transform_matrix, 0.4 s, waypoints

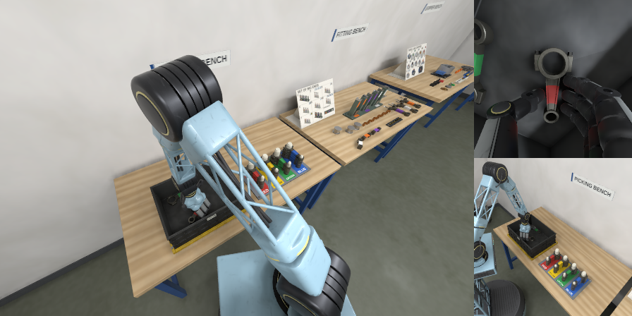R 465 335 809, -1 -1 -100, -54 -84 2, 31, tips 0 -27 175, 30 27 178, 0 27 178, -30 27 178. Base. Camera 18 191 1670, 67 -10 -73, -15 -99 0
matrix: 0.842 -0.540 -0.006 0.465 -0.540 -0.842 -0.015 0.335 0.003 0.016 -1.000 0.809; gripper: 0.031; thumb: 0.000 -0.027 0.175; index: 0.030 0.027 0.178; middle: 0.000 0.027 0.178; ring: -0.030 0.027 0.178
base: 0.000 0.000 0.000

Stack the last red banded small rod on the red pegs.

matrix: 0.842 -0.539 -0.013 0.464 -0.539 -0.842 -0.025 0.335 0.003 0.028 -1.000 0.805; gripper: 0.008; thumb: 0.000 -0.024 0.176; index: 0.030 0.018 0.178; middle: 0.000 0.019 0.178; ring: -0.030 0.019 0.178
